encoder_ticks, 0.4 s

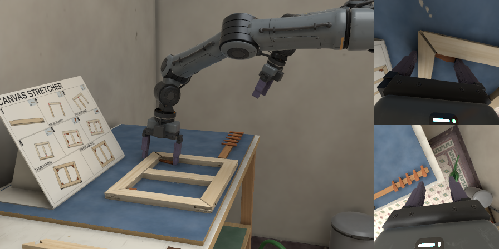R joints 103 43 -108 105 -65 -14 -35, 577 -210 181, 42 3 -90, 8 -100 0, 60. L joints 89 21 -123 47 -60 16 -128, 661 300 32, 10 4 -99, -94 -33 -11, 94. Torso joints 461. Base. Camera -166 1288 460, 57 -78 -24, -81 -59 1
3219,2534,824,3238,1307,1888,1653,60,3058,2281,648,2582,1370,2233,596,94,461,0,0,2048

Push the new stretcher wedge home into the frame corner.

3219,2534,825,3238,1307,1888,1653,60,3052,2268,642,2552,1368,2253,588,85,461,0,0,2048
